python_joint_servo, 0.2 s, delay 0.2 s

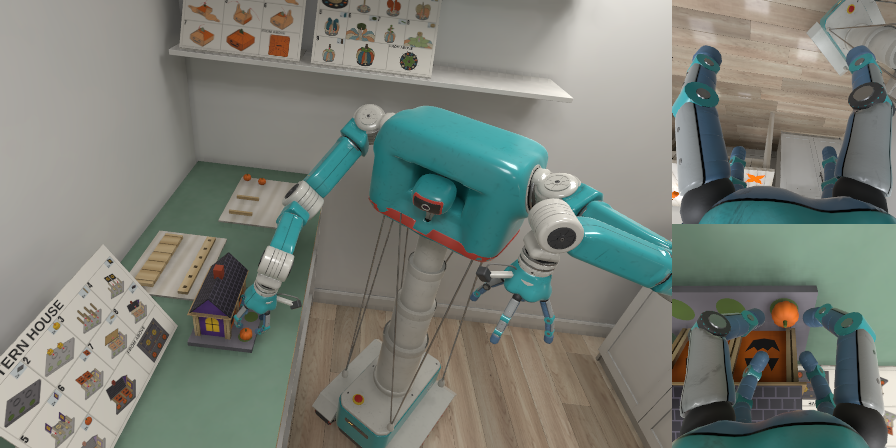R joints 51 14 -34 60 -157 95 -138, 578 -201 83, 17 -23 -96, 97 -13 20, 50, tips 0 -32 123, 32 0 123, 0 31 123, -32 0 123. L joints 67 77 -42 116 -78 106 -33, 385 327 364, 0 0 -100, 0 -100 0, 126, tips 0 73 123, 73 0 123, 0 -73 123, -73 0 123. Torso joints 555. Base. Camera 1056 384 934, -66 -48 -58, -64 76 10
right.servo_j([0.897, 0.251, -0.602, 1.054, -2.735, 1.662, -2.403])
right.gripper.move(0.050)
right.move_thumb(0.000, -0.032, 0.123)
right.move_index(0.032, 0.000, 0.123)
right.move_middle(0.000, 0.031, 0.123)
right.move_ring(-0.032, 0.000, 0.123)
left.servo_j([1.166, 1.340, -0.728, 2.031, -1.355, 1.848, -0.584])
left.gripper.move(0.126)
left.move_thumb(0.000, 0.073, 0.123)
left.move_index(0.073, 0.000, 0.123)
left.move_middle(0.000, -0.073, 0.123)
left.move_ring(-0.073, 0.000, 0.123)
torso.move(0.555)
base.move(0.000, 0.000, 0.000)

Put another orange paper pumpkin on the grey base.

right.servo_j([0.999, 0.383, -0.715, 1.207, -2.521, 1.780, -2.301])
right.move_index(0.031, 0.000, 0.123)
right.move_middle(0.000, 0.032, 0.123)
left.servo_j([1.163, 1.340, -0.729, 2.033, -1.357, 1.846, -0.584])
torso.move(0.556)
